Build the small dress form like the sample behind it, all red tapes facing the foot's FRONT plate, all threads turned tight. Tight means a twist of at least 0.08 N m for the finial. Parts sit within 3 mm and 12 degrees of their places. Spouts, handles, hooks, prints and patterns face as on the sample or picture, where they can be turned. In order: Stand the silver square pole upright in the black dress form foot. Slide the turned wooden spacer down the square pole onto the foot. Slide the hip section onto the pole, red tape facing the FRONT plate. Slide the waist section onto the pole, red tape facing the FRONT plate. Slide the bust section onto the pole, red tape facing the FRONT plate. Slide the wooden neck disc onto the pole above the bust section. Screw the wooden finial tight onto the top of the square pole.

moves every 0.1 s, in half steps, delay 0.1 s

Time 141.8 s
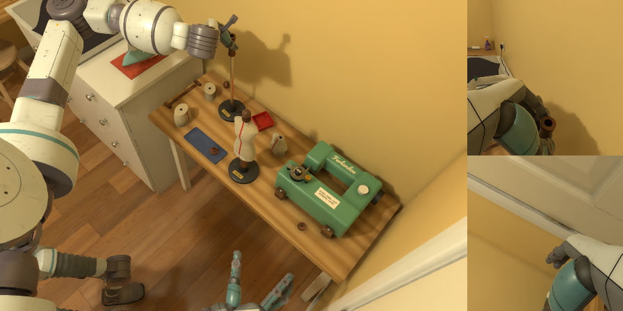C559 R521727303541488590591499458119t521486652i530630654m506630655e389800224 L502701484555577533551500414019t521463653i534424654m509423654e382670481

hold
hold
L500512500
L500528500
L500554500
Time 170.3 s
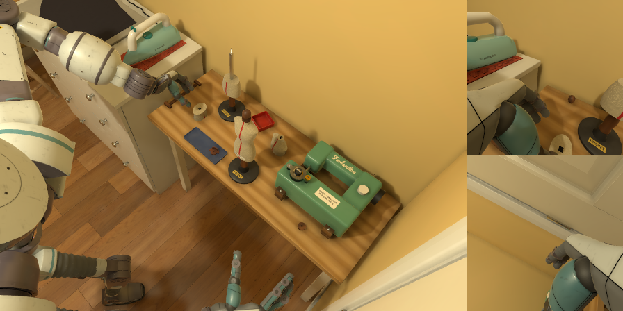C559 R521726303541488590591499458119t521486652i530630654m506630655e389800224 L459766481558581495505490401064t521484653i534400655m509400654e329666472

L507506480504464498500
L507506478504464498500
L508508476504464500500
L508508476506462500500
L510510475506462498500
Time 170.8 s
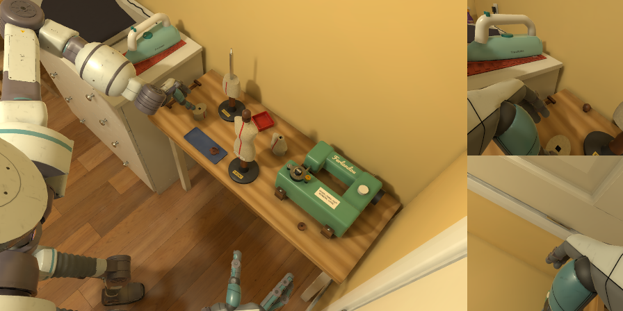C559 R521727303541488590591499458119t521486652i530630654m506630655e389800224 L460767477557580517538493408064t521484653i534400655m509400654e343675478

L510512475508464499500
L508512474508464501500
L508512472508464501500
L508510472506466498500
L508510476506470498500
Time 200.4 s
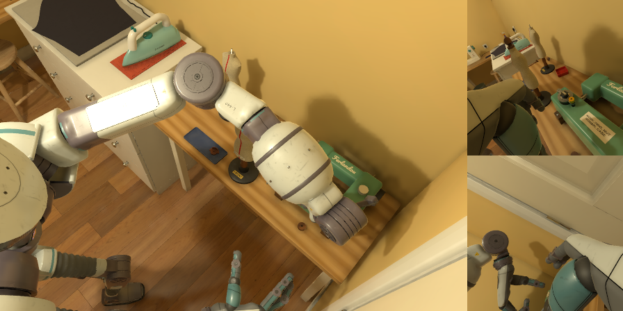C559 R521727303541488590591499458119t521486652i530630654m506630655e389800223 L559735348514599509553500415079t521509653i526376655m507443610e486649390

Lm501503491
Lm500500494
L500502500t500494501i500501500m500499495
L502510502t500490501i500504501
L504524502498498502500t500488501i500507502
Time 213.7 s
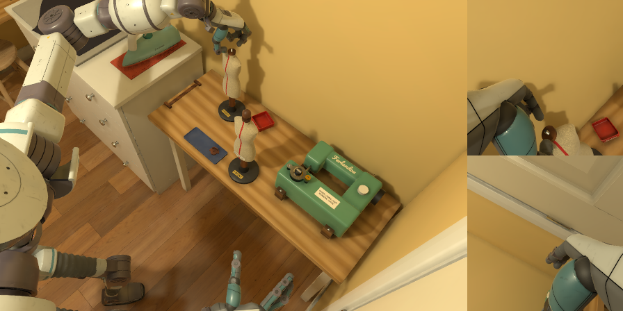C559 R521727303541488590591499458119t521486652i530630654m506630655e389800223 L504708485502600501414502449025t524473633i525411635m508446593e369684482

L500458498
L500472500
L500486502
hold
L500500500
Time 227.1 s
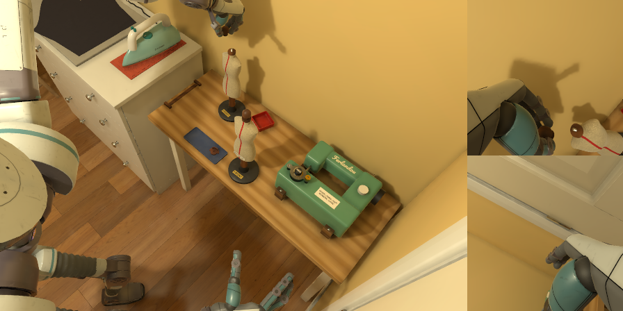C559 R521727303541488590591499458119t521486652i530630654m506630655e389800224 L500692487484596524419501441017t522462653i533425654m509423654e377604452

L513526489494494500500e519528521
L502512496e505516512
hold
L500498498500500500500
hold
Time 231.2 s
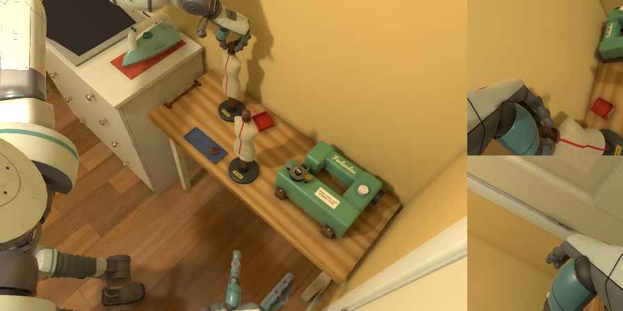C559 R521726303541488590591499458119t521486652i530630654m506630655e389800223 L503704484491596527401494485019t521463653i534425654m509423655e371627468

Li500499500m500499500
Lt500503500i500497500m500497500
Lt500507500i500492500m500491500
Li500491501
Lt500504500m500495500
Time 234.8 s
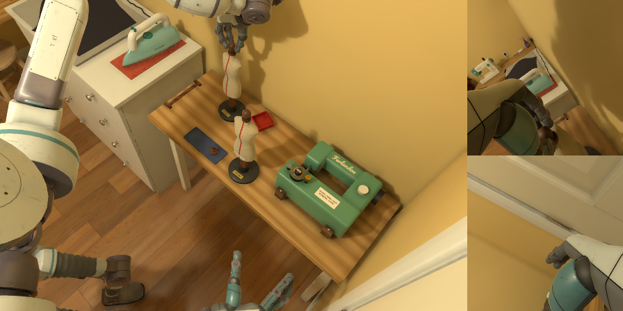C559 R521727303541488590591499458119t521486652i530630654m506630655e389800223 L504703484499600500571500430019t522463653i534425655m509423654e416614450

L500500502498510500500i499506498m500505498
L498500502500520500500
L498500502500528500500
L498502504500530500500
L498502504500550498500
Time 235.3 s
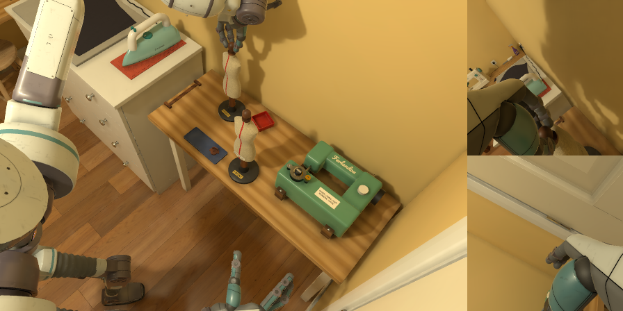C559 R521727303541488590591499458119t521486652i530630654m506630655e389800223 L503703485499600499559500419018t522462653i534425655m509423654e412614452

L498502502500576498500
L496502500500590500500
L498502500500594498500
L500504500498596498500
L500504500498594498500
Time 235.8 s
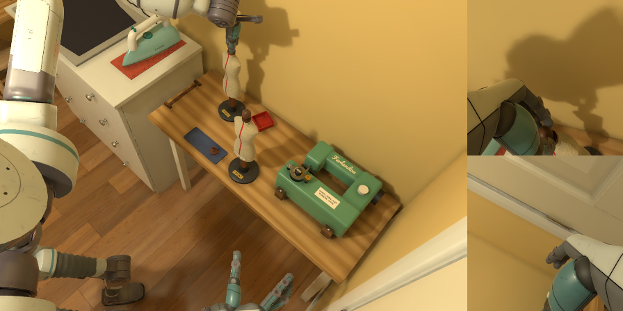C559 R521727303541488590591499459119t521486652i530630654m506630655e389800223 L503704485499600499488499401018t522462653i534425655m509423654e391619461

L498504500500592498500
L498504500500592498500
L500504500498586498500e436578534
L500504502498580500500
L500504502498574500500
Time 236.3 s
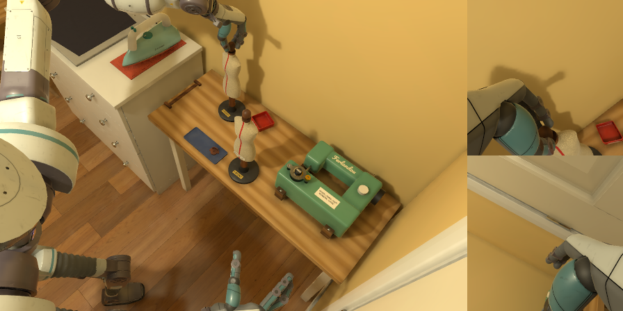C559 R521726303541488590591499459119t521486652i530630654m506630655e389800223 L503703484499600500418499443018t522462653i534425655m509423654e368639473

L500506502498566498500
L500506502498552498500t500493499i499504499m500503499
L500504502498530500500t500498500i500501500m500501500
L500504500498504502500t500501500i500499500m500499500
L502504498498472502500
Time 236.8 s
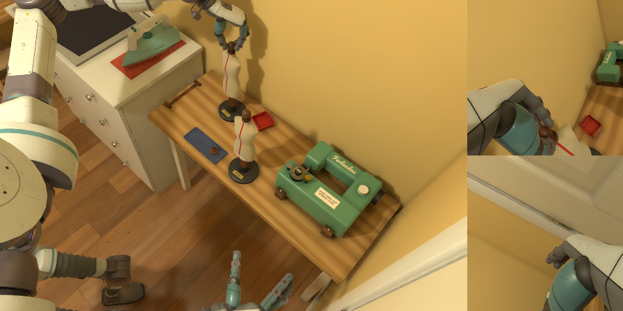C559 R521727303541488590591499458119t521486652i530630654m506630655e389800223 L503703484500600500401500485019t522463653i534425655m509423654e364655478

L500502498500448502500t500501500i500499500m500499500
L500498498500434500500i500499500m500499500e514426477
L500498498500426500500t500503500i500496500m500496500e525438480
L502498500502420500500t500508500i500490500m500491500
L502498502502414500500e560432474
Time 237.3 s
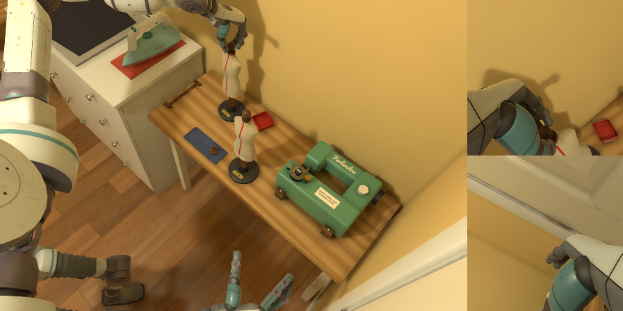C559 R521726303541488590591499458119t521486652i530630654m506630655e389800223 L503704484499600498424498435025t522466653i534421655m509419654e367642474

L502498498502410500500t500504500m500496500
L502498500500406500500m500499500e593426458
L502496500500404502500t500499500
L502498500500404502500
L502500500502406502500i499500500
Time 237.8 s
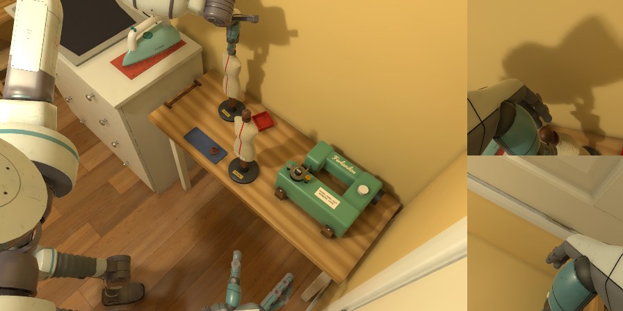C559 R521726303541488590591499458119t521486652i530630654m506630655e389800224 L503703485500600498500498400038t522471653i534413655m509413654e387623464

L502500500500406504500t500499500i499502500
L500500500500416504500t500496500i500505500m500504500
L500500500500430504500t500494500i500506500m500505500
L500500500500454502500i500506500m500505500
Lt500495500i500507500m500505500
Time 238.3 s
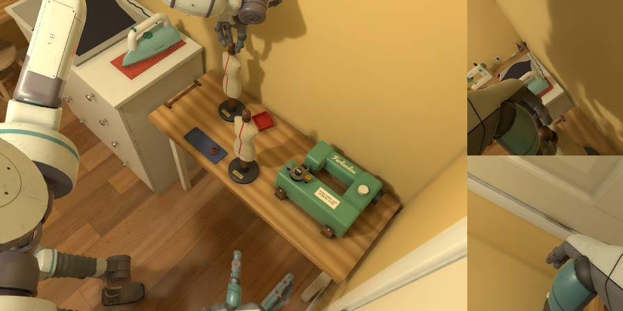C559 R521727303541488590591499458119t521486652i530630654m506630655e389800224 L504703485500600499569500427028t522466653i534419655m509417654e412616453

Lt500496500i500506500m500505500
Lt500496500i500507500m500505500
L500498500498502500500t499500500m500505500
Lt500497499i500503499m500501499
L500500502t500492497i499503498m500501498
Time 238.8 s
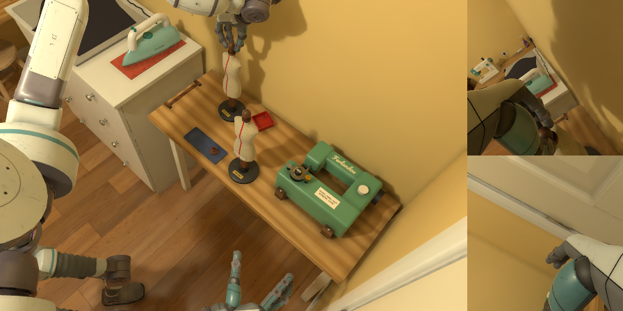C559 R521727303541488590591499458119t521486652i530630654m506630655e389800223 L504703485500600499571499429020t521465654i534426656m509423655e415616452

Lt501487496i499504498m499502498
Lt501489497
Lt501493499i499504499
L500498498500502500500m500503499
L500500498502518500500
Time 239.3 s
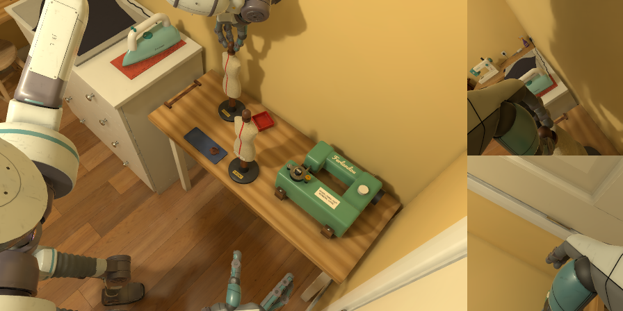C559 R521727303541488590591499458119t521486652i530630654m506630655e389800223 L504703485500600499571499429018t521462653i534426655m508422654e415616453

L500502498502540500500
L498502498500564500500
L496502498500582500500t501492498i499505498m500504499
L496502500500592498500t500491498e397530549
L498502500500596498500t500490497i499506498
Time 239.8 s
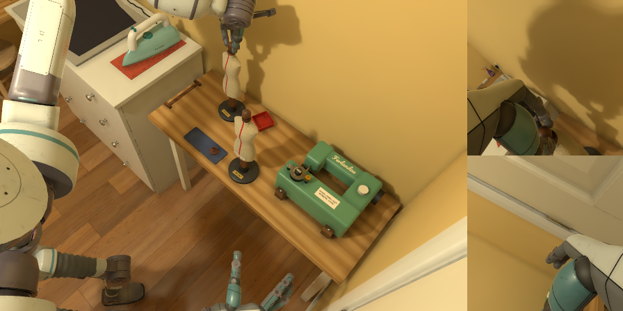C559 R521727303541488590591499459119t521486652i530630654m506630655e389800223 L504703485499600499525500403018t522462653i534426655m509422654e403616457

L498504500498596498500
L498504498498594500500
L498504500498592498500
L500504500498590498500e417586541
L498504500498584498500
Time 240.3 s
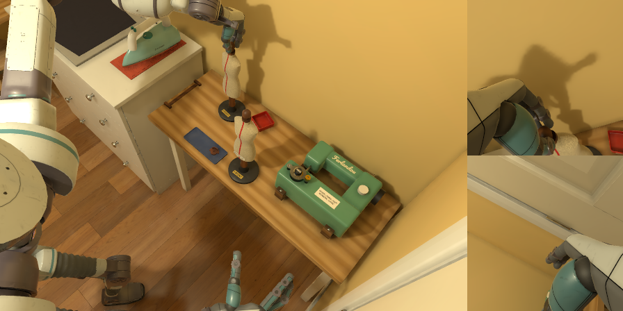C559 R521727303541488590591499459119t521486652i530630654m506630655e389800223 L503704484499600499441499419017t522461653i534426655m509422654e375633471

L498504502498580498500
L500504502498576500500
L500506502498568500500
L500506502498554500500t500494499i499504499m500503499
L500504502498532500500t500498500i500501500m500501500
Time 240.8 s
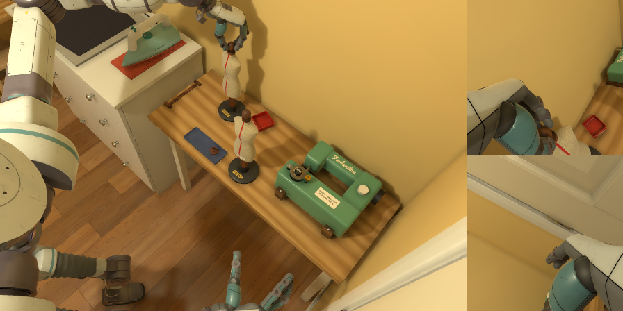C559 R521727303541488590591499458119t521486652i530630654m506630655e389799223 L503704484499600500403499476017t522461653i534426655m509422654e364653478

L500504500498506500500t500501500i500499500m500499500
L500504500498476500500
L500502500500450502500t500501500i500499500m500499500
L500500500500434502500i500499500m500499500
L502498498500426500500t500503500i500496500m500496500e525442484
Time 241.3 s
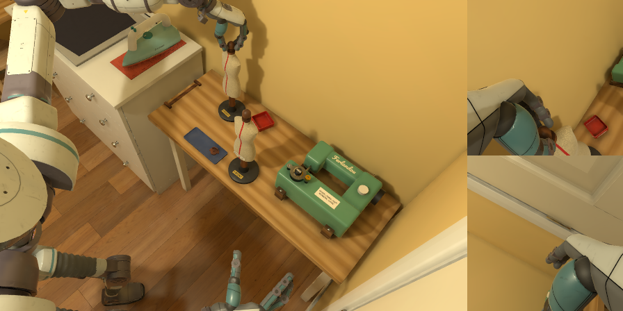C559 R521726303541488590591499458119t521486652i530630654m506630655e389800223 L503704484499600499408498461021t522464653i534425655m509420654e364652477

L502496498502420500500t500507500i500490500m500492500
L502498502502414500500t500507500i500490500
L504498500502410500500t500504500m500496500
L504496498502408500500
L502496498502406500500
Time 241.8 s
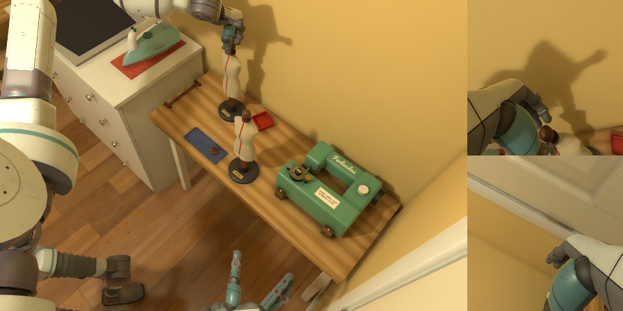C559 R521726303541488590591499458119t521486652i530630654m506630655e389800224 L503703485500600498463499407037t522470653i534414655m509413654e376632470

L502498500502404502500
L502500500500404502500
L502500500500406502500
L500500500500414502500t500495500i500504500m500503500
L500500500500428502500t500494500i500505500m500505500
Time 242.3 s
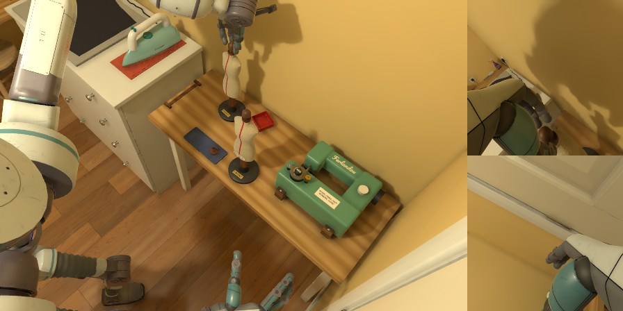C559 R521727303541488590591499458119t521486652i530630654m506630655e389800224 L503703485501600500549499413037t522470653i534414655m509413654e404617457

L498498500500452502500t500494500i500505500
Lt500496500i500505500m501505500
Lt500496500i500505500m501505500
Lt500496500i500506500m500505500
Lt499496500i500506500m500505500
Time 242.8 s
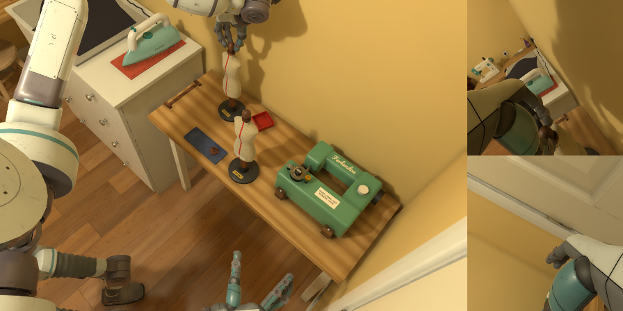C559 R521726303541488590591499458119t521486652i530630654m506630655e389800223 L503703485500600500571500430021t522463653i534422655m509421654e414616452

Lt500499500i500501500m500501500
Lt500495498i499502499m500501499
Lt501490497i499503498m500503498
Lt501489497i499505498m499504498
hold
L500500500500502500500m500505499
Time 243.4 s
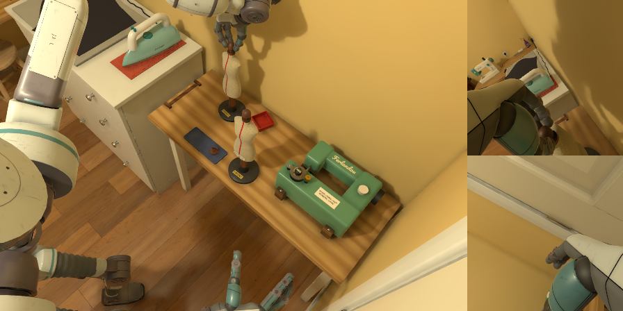C559 R521727303541488590591499458119t521486652i530630654m506630655e389800223 L503703485500600500571500430018t522461653i534424654m509422654e414616452

L500500500498520500500
L502502500498542500500
L500504500500564500500
L498504500500582500500e413518540
L496504500500592498500
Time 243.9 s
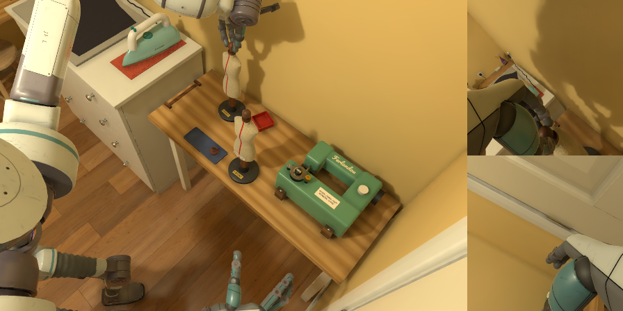C559 R521727303541488590591499458119t521486652i530630654m506630655e389799223 L504703485499600499541500409018t522461653i534424654m509422654e407616455

L496506502498596498500
L496506500498596500500
L498506500500594498500
L500508500500592498500e405584546
L498508502498588498500e420578535
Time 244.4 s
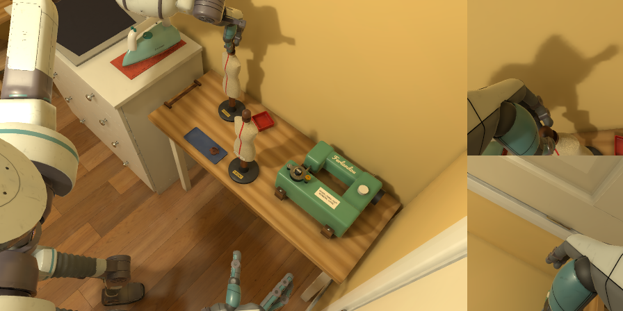C559 R521727303541488590591499459119t521486652i530630654m506630655e389799223 L503703484499600500455499411018t522461653i534424654m509423654e379630469

L498508502498584500500
L500508502498580500500
L500508504498574500500
L500508504496566500500
L500508502496556500500t500493498i499504499m500503498
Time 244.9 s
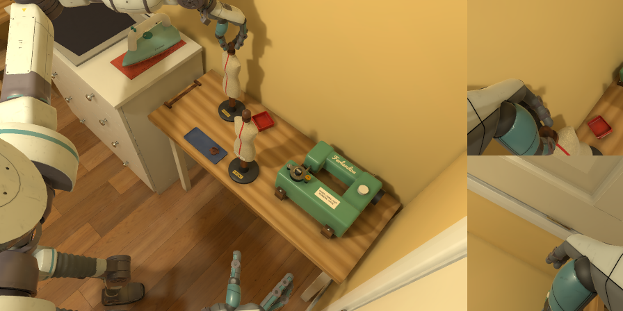C559 R521726303541488590591499458119t521486652i530630654m506630655e389800223 L503703484499600500406499465018t522461653i534424654m509423654e364649477

L500508502498532500500t500498500i500501500m500501500
L500508502498506500500t500501500i500499500m500499500
L500506500498476502500
L502504500500450502500t500501500i500499500m500499500
L502500498500434500500i500499500m500499500e511436483
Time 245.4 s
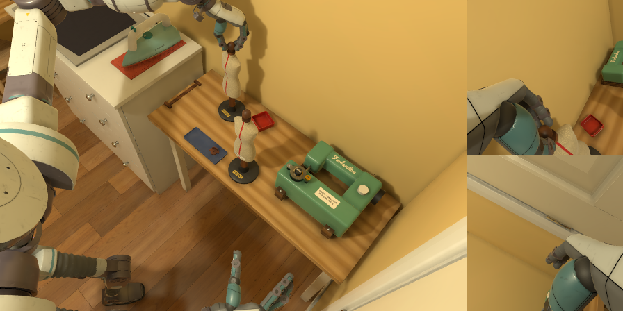C559 R521727303541488590591499458119t521486652i530630654m506630655e389800223 L503704484499600499404499472021t522463653i534423654m509421654e364655478

L502498496500426500500t500503500i500496500m500496500e525448486
L502496500502422500500t500507500i500491500m500493500
L502498502502418500500t500508500m500493500
L504498500502412500500t500505500
L504496498502408500500
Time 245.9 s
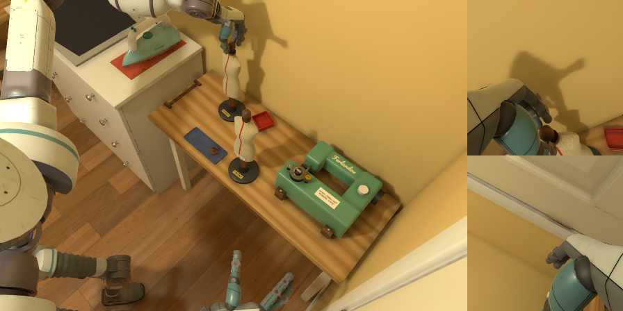C559 R521726303541488590591499458119t521486652i530630654m506630655e389800224 L503704485500600498446498416036t522470653i534414655m509414654e372638473

L504496498500406502500
L502498500500406502500
L502500500500404502500
L502500500500404502500
L502500500500412502500t500495500i500503500m500503500
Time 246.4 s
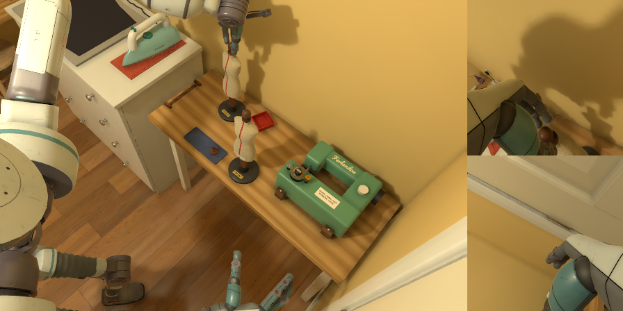C559 R521727303541488590591499458119t521486652i530630654m506630655e389800224 L504703485501600498531498405038t522471653i534413655m509413655e398619460

L500498500500428504500t500493500i500505500m500505500
L498498502500450504500i500505500m500505500
L498498502500476502500t500495500i500505500m500505500
Lt500496500i500505500m500505500
L500500500t500496500i500505500m500505500
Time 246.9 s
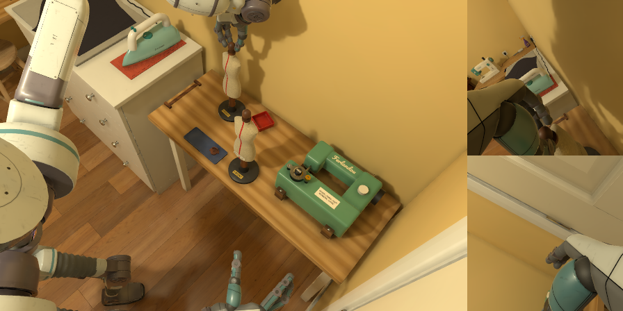C559 R521727303541488590591499458119t521486652i530630654m506630655e389800223 L503703485500600499572500430024t522464653i534420655m509419655e414616453

L500500500500502500500t500501500i500505500m500505500
Li500505500m500500499
Li500506500
Li499506500
Lt500495499i499501499m500503500
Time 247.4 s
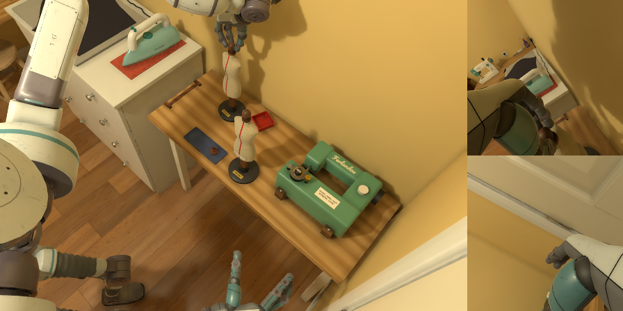C559 R521727303541488590591499458119t521486652i530630654m506630655e389800223 L503703485500600499571500429021t522465654i534427655m509421654e414616453

Lt500491498i499501498m499504499
Lt501491498i499501499
Lm500504499
Li500503499m500504499
L500500500500504500500
